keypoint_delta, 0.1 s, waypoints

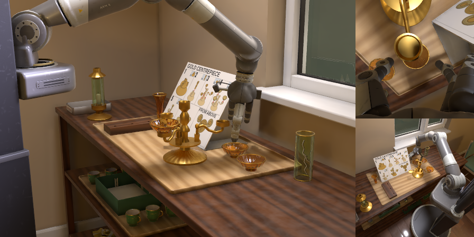R 198 487 1675, -13 99 2, 18 0 98, 109, tips 0 -67 176, 30 123 158, 0 65 178, -30 121 161. Base. Camera 1374, 0 26 97, 100 1 0

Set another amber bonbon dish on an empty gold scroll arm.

R502515504510501493495501504t500499500i500502498m500499499r500504496 B500500500
